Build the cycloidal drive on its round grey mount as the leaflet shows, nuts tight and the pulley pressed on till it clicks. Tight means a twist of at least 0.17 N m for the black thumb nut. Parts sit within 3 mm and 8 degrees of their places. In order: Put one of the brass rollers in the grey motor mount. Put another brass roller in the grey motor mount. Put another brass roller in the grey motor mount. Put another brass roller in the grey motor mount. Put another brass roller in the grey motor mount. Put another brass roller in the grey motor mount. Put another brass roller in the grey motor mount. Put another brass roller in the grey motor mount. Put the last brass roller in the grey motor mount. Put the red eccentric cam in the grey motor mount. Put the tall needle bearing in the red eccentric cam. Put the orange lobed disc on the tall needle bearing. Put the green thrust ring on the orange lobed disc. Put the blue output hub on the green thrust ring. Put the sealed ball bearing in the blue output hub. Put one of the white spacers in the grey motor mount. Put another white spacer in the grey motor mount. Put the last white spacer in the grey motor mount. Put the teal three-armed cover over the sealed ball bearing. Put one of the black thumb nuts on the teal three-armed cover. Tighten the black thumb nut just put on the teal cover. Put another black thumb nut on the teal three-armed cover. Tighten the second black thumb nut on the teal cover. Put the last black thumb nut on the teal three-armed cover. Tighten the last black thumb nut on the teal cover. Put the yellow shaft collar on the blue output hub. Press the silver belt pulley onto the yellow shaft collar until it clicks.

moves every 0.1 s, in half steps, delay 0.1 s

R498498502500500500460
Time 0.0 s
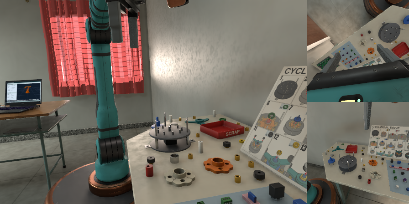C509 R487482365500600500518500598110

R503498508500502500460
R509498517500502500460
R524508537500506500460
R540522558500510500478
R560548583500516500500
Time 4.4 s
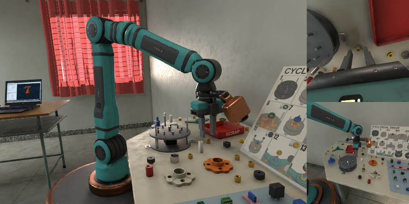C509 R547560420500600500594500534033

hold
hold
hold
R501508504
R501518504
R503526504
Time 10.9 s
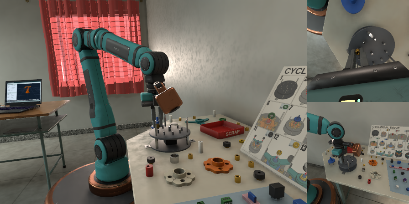C509 R502550427500600500599500513012

R499500494
hold
R499504496
R500508498
R500510498
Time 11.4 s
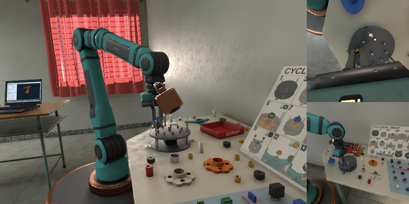C509 R502551427500600501599500513012

R500512498
R500510498
R500510498
hold
hold
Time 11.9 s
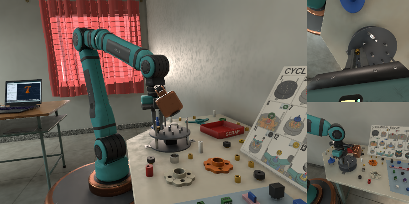C509 R502553427500600500599500513012

hold
R498498500500500500500
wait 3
R498498500500500500510
R498498500500500500507
hold
hold
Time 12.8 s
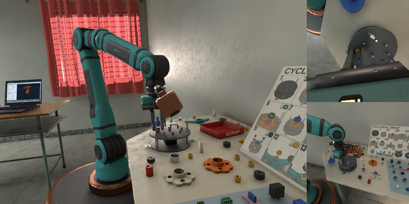C509 R502553427499600500599501513019

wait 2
R498486500
R500472500
R505450495500502500500
R514438486500502500513
R529448467500504500500
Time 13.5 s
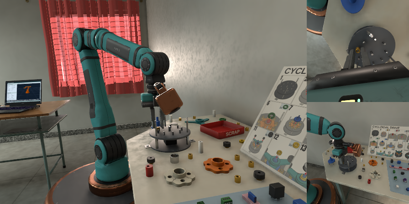C509 R502548427499600500599500513019

R544466448500506500500
R558490423500510500500
R567506404500512500500
R569530389500512500500
R568552385498512498500
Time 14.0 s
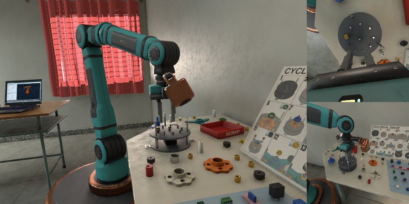C509 R513544413499600500600501507032

R558572397498512498500
R549580415498510498500
R535570440
R524550462500504498500
R511524480
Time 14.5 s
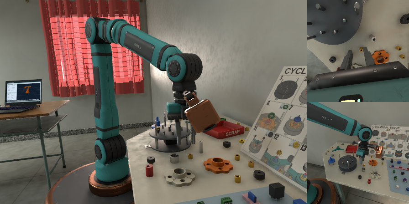C509 R524558394499600500600501500032

R505508493
hold
R500498502498500500500
hold
hold
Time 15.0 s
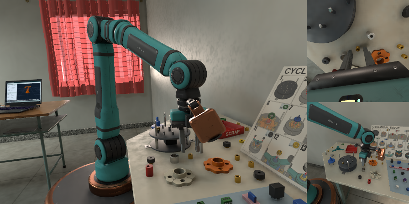C509 R526561392500600500600500499032

hold
R498508502
R498518500
R498526500
R498526500
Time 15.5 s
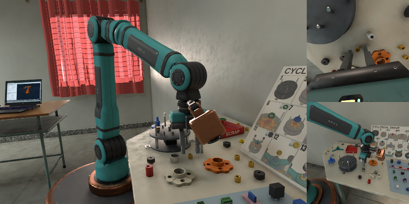C509 R526563392500600500600500499032

R498518502
hold
R498500502
R498496502500500500467
hold
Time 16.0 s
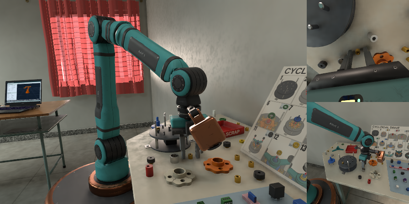C509 R526566392500600500600500499024

hold
hold
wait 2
R496486503
R495470507
R484438523
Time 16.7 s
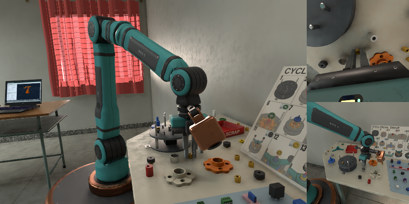C509 R525564392500600500600500499013

R473412545500502500500
R456396578500504500500
R444398604
R426422618500506500500
R415452613500508500500
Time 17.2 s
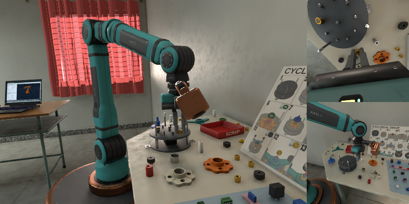C509 R516546407500600499600500497013

R413486587502508500500
R422510555502508500500
R446526527
R467530511
hold
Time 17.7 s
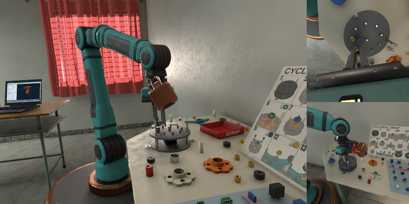C509 R502547419501600500600499492013

R494510501
hold
hold
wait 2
R498502500
R498504498
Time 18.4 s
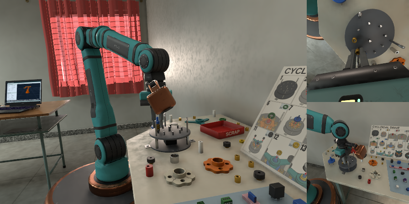C509 R502548419500600500600500492013

R498508498
R500508498
R500508498
hold
R498504498
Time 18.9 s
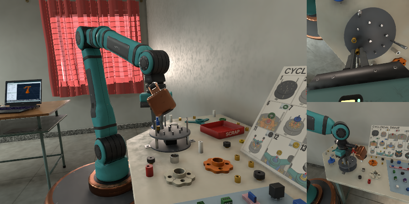C509 R502550419500600500600500492013

R496506499
R496510501
R498514500
R498498500
hold
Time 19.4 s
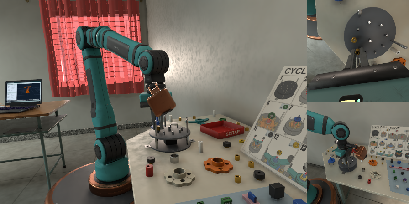C509 R502550419500600500600500492013

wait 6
R498500500
R500500500
hold
R502500502
R501502504
hold
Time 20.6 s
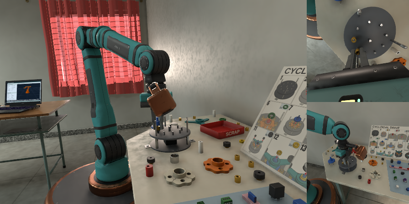C509 R502550419500600500600500492013

R497502505500500500500
R495502505
R492502503
R492502499
R495502497
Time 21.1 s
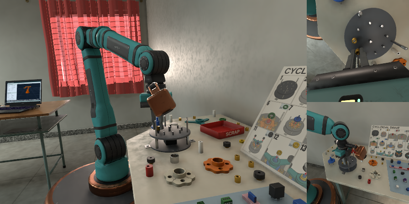C509 R502550419501600500600499492013

R497502494
R499502494
R499506496
R500510498
R500514498
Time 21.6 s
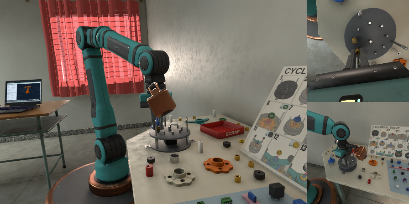C509 R502550419500600501600500492013

R500518498
R498518498
R498510498
hold
hold
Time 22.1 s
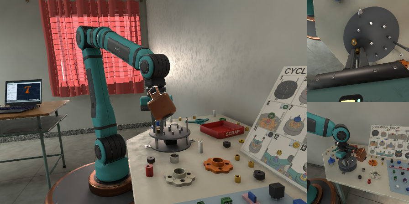C509 R502553419500600500600500492013

hold
R498498500500500500500
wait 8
R498498500500500500510
R498498500500500500507
hold
hold
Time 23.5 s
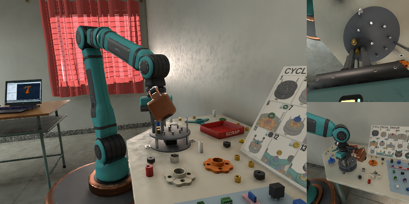C509 R502553419500600501600500492020

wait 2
R498486502
R500472500
R510458496500502500500
R525454490500506500500
R551464477500512500500
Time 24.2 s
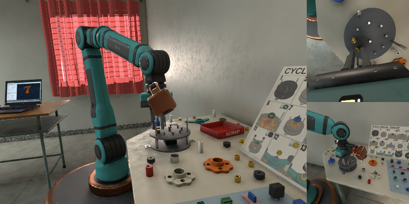C509 R503548419500600501600500491020

R577480463500516500513
R605492446500522500500
R627498432500528500500
R637500421500536500500
R640504414500540500500
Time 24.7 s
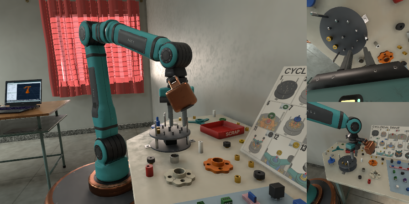C509 R525545407499600500597501474033

R639520410500540498500
R636538413498536498500
R623560421498532498500
R605570434498526498500
R575564453500518498500
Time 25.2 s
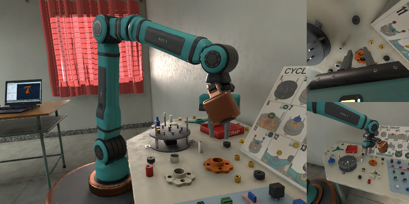C509 R552554390499600500587501450033

R550546469500510498500
R524524486
R509508494
hold
hold
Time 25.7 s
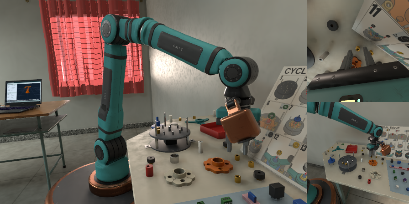C509 R559561386500600500585500447033

R498498502
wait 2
R498506502
R498516502
R498526502
R500526502
R500518502
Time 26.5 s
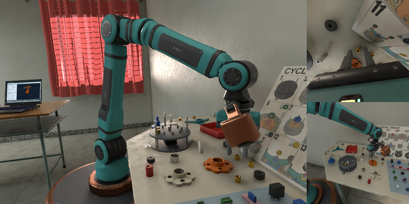C509 R559564386500600500585500447033

hold
hold
R498498502500500500467
hold
hold
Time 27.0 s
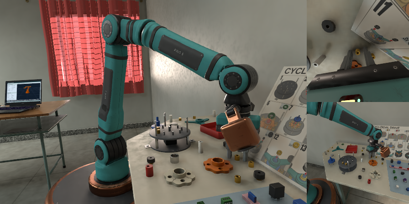C509 R559566386500600500585500447013

hold
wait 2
R496484503
R493468505
R480438515
R462416531
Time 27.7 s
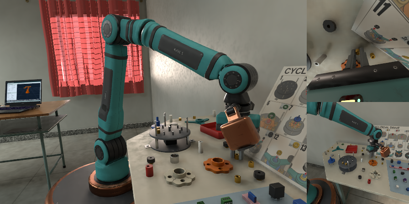C509 R559563386500600500585500447012

R435408551
R412416567
R390444583
R378468593
R378488597
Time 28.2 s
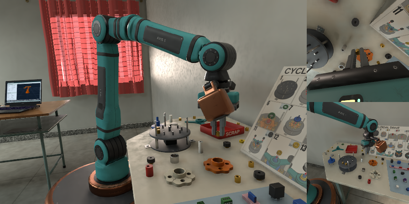C509 R543548398500600500585500447012

R388494594
R410498580
R432500564
R458504541
R477508522
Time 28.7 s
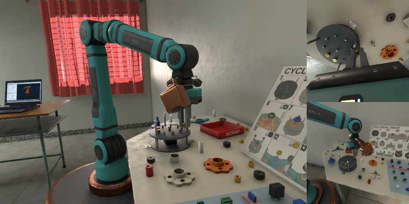C509 R523547415500600500585500447012

hold
hold
hold
R498498502
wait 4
R498502502
R498506502
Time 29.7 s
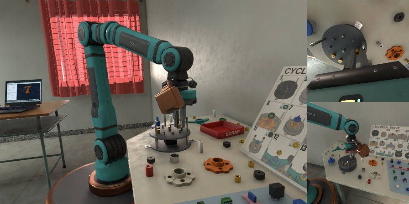C509 R521548416500600500585500447012

R498508500
R498508500
R498506498
hold
R498502500
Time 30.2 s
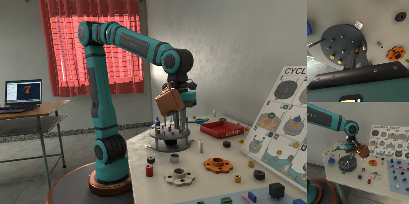C509 R521550416500600500585500447012

R496502501498500500500
R496504501
R498508500
R498510502
R498514502
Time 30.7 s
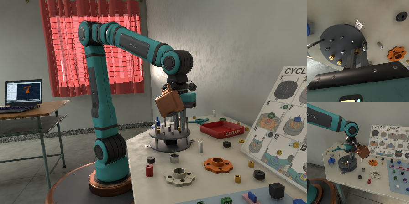C509 R521551416500600500585500447012

R498510500
hold
hold
hold
R498498500500500500510
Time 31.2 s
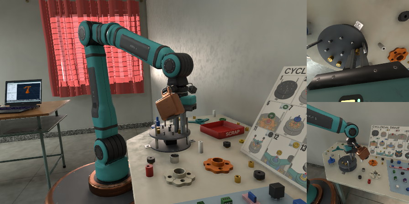C509 R521553416500600500585500447012

R498498500500500500507
hold
R498498502
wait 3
R498486502
R500474500500502500500
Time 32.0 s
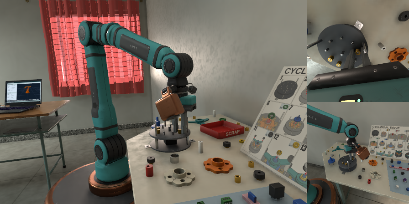C509 R521553416500600500585500447019

R505464493500506500500
R514464484500514500500
R531474465500530500500
R548486447500546500513
R571494425500564500500
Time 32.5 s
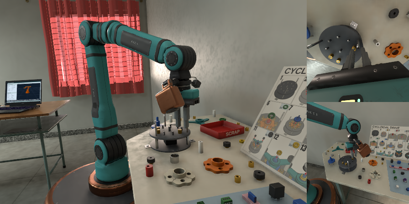C509 R525547412500600500576500435025

R587498411500578500500
R601498398500588500500
R606502395500592500500
R610512395498592498500
R607528401498588498500
